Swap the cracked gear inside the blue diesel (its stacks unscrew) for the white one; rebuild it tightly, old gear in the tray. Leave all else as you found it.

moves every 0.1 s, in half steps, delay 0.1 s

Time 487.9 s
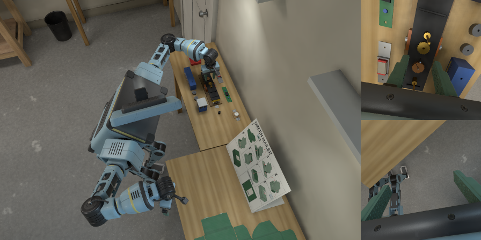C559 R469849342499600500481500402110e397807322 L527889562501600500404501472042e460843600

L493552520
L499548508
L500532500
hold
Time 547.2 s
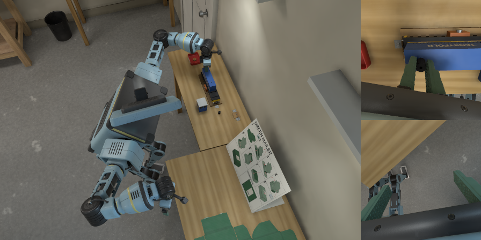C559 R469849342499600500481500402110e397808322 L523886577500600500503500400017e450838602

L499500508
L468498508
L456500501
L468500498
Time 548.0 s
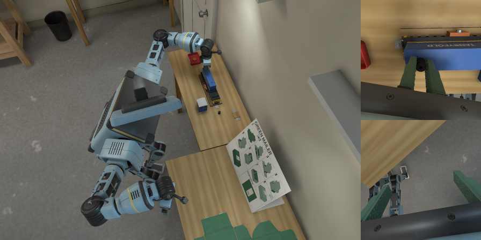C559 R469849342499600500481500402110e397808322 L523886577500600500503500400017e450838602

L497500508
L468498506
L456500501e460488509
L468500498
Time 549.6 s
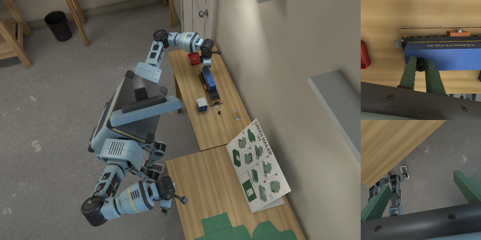C559 R469849342499600500481500402110e397808322 L523886577500600500503500400017e450838602

L497500508
L468500506
L456500501
L468500498
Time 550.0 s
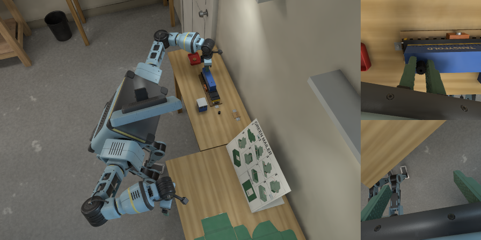C559 R469849341499600500481500402110e397808322 L522886577500600500503500400017e451839602

L500500496
L528500494
L542500499
L530500506
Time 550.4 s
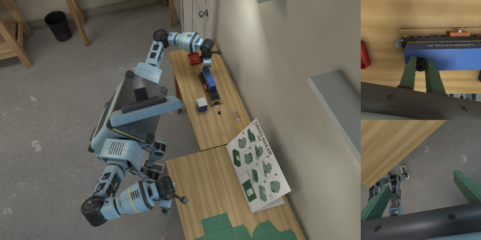C559 R469849342499600500481500402110e397808322 L523886577500600500503500400017e450838602

L499500508
L470500506
L458500501
L470500500
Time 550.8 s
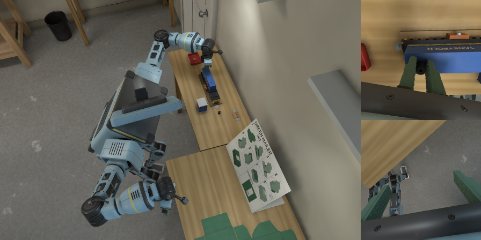C559 R469849341499600500481500402110e396808322 L522886577500600500503500400017e451839602

L500500500
L520500501
hold
hold
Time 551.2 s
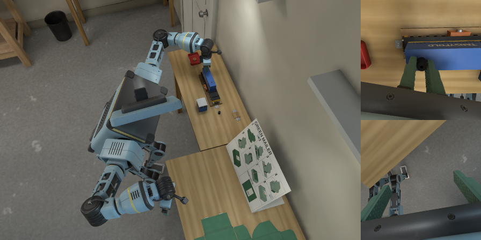C559 R469849342499600500481500402110e397808322 L522886577500600500503500400017e449838602

hold
L500500504
L499500508
L486500503
L476500500
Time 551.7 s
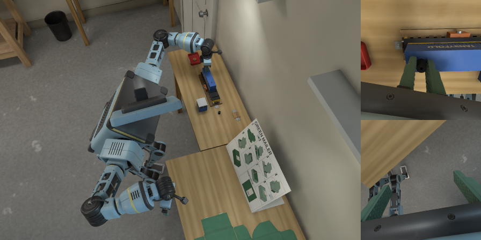C559 R469849341499600500481500402110e396808322 L522886577500600500503500400018e450838602

L492500497
L518500495
L538500498
L536500504
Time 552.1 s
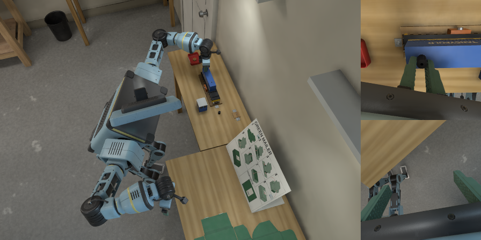C559 R469849342499600500481500402110e397808322 L521886577500600500503500400017e449838602

L509500507
L476500508
L458500501
L458500499
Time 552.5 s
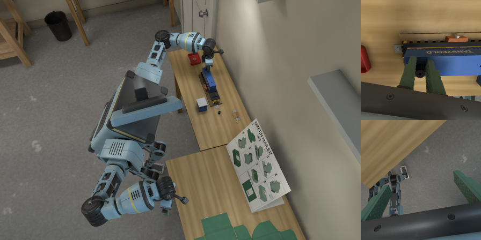C559 R469849341499600500481500402110e397808322 L524886577500600500503500400018e451839602

L490500497
L524500494
L542500497
L536500504
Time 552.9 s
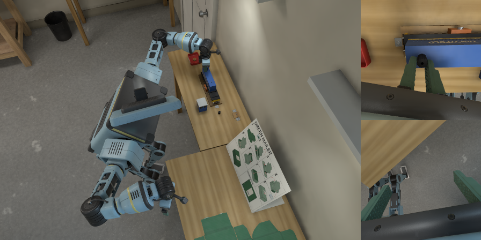C559 R469849342499600500481500402110e397808322 L521886577500600500503500400017e449838602

L509500507
L476500508
L458500501
L458500499e464488506
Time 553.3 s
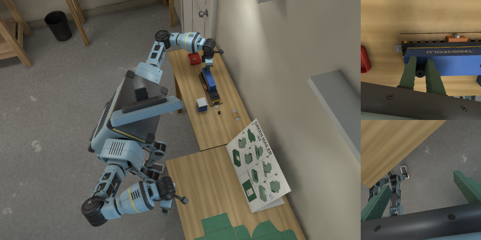C559 R469849341499600500481500402110e396808322 L524886577500600500503500400018e451839602

L490500497
L524500494
L540502497
L536500504
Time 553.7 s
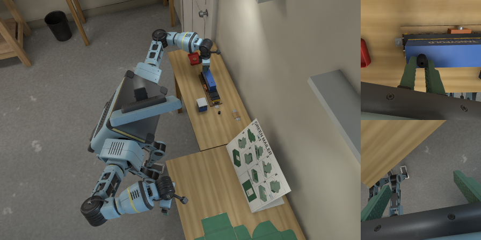C559 R469849342499600500481500402110e397808322 L521886577500600500503500400017e449838602

L509500507
L476500508
L458500503
L460500499
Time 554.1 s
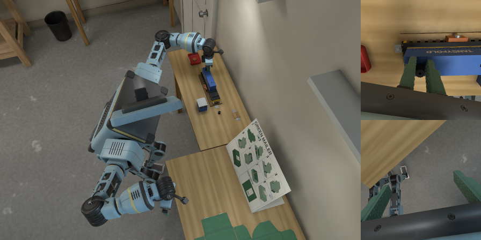C559 R469849341499600500481500402110e396808322 L524886577500600500503500400018e451839602

L490500495
L522500495
L540502499
L538502504
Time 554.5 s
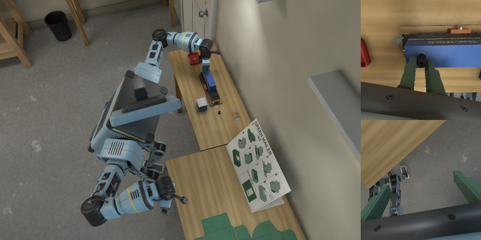C559 R469849342499600500481500402110e397808322 L521886577500600500503500400017e449838602

L509500507
L474498508
L460498503
L462498498
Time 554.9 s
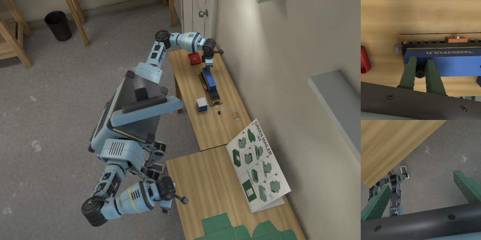C559 R469849342499600500481500402110e396808322 L524886577500600500503500400018e451839602

L488500499
L514500501
L520502501
hold
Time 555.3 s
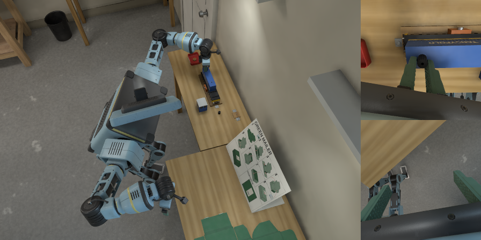C559 R469849342499600500481500402110e397808322 L521886577500600500503500400017e449838602

hold
hold
L500500500500500500483
hold
